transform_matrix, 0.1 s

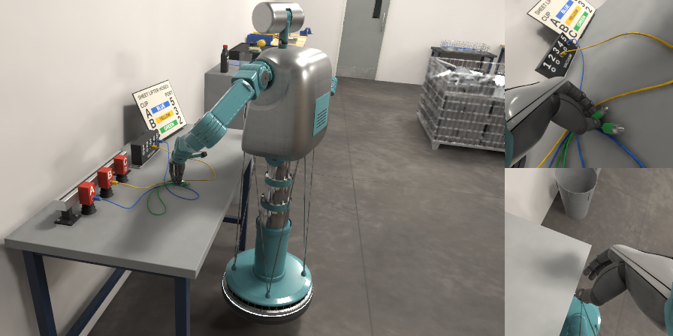R 297 -382 962, 16 62 -77, 6 -78 -62, 31, tips 15 24 124, 21 70 125, 4 69 125. L 331 318 837, 0 1 -100, -88 47 0, 7, tips 14 -29 125, 21 -52 125, 4 -49 125. Base. Camera -617 1549 1615, 40 -82 -42, -88 -46 6
right matrix: 0.985 0.065 0.160 0.297 -0.049 -0.783 0.620 -0.382 0.166 -0.619 -0.768 0.962; gripper: 0.031; thumb: 0.015 0.024 0.124; index: 0.021 0.070 0.125; middle: 0.004 0.069 0.125
left matrix: -0.473 -0.881 -0.002 0.331 -0.881 0.473 0.005 0.318 -0.004 0.005 -1.000 0.837; gripper: 0.007; thumb: 0.014 -0.029 0.125; index: 0.021 -0.052 0.125; middle: 0.004 -0.049 0.125
base: 0.000 0.000 0.000

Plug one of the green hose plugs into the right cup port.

right matrix: 0.985 0.064 0.160 0.297 -0.049 -0.783 0.620 -0.382 0.165 -0.619 -0.768 0.962; index: 0.021 0.069 0.125; middle: 0.004 0.070 0.125
left matrix: -0.473 -0.881 -0.001 0.331 -0.881 0.473 0.002 0.318 -0.002 0.002 -1.000 0.833; gripper: 0.000; thumb: 0.017 -0.053 0.118; index: 0.020 -0.041 0.120; middle: 0.005 -0.042 0.122
